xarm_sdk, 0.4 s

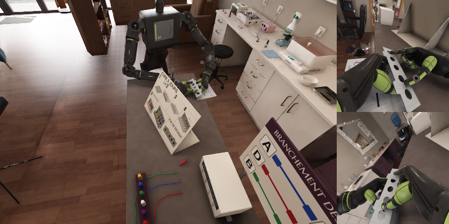R 539 46 51, 16 95 -25, 99 -17 -1, 68, tips 16 -8 123, 15 105 124, 6 44 74, -10 40 66, -22 39 59. L 532 63 14, -14 -71 -69, -98 20 -1, 49, tips 17 -3 125, 15 -91 125, 6 -44 74, -10 -40 66, -21 -39 60. Base. Camera 1287 -508 842, -59 27 -76, 42 91 0
right.set_servo_cartesian([538.9, 46.3, 51.0, -177.6, -75.4, 78.0])
right.set_gripper_position(599)
right.move_thumb(16.0, -8.5, 123.2)
right.move_index(15.1, 104.6, 124.1)
right.move_middle(6.2, 43.7, 74.1)
right.move_ring(-9.9, 40.3, 65.8)
right.move_little(-21.7, 39.3, 59.5)
left.set_servo_cartesian([531.6, 63.0, 14.2, -179.4, -46.1, -102.0])
left.set_gripper_position(437)
left.move_thumb(16.8, -2.9, 124.6)
left.move_index(14.9, -91.0, 125.2)
left.move_middle(6.1, -43.6, 74.1)
left.move_ring(-9.6, -40.2, 65.7)
left.move_little(-21.1, -39.1, 59.8)
base.move(0.0, 0.0, 0.0)

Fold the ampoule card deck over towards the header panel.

right.set_servo_cartesian([539.0, 56.1, 44.3, -178.3, -77.0, 78.8])
right.set_gripper_position(582)
right.move_thumb(9.3, -6.9, 122.2)
right.move_index(14.9, 106.2, 123.9)
right.move_middle(6.2, 43.3, 73.5)
right.move_ring(-9.9, 40.2, 65.8)
right.move_little(-21.6, 39.4, 59.5)
left.set_servo_cartesian([530.1, 65.5, 7.2, -179.4, -45.1, -101.2])
left.set_gripper_position(497)
left.move_thumb(7.8, 1.3, 123.4)
left.move_index(12.8, -98.1, 124.2)
left.move_middle(6.1, -43.5, 74.1)
left.move_little(-21.0, -39.1, 59.8)
base.move(0.1, -0.1, 0.0)
